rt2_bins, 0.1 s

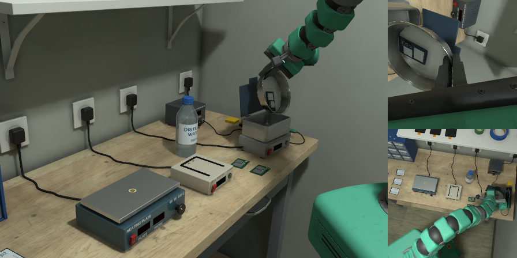R 722 72 1111, 67 33 -66, 30 70 65, 5. Camera -471 521 1402, 91 -18 -36, -17 -98 5

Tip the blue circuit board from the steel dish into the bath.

0 130 128 127 140 121 126 255
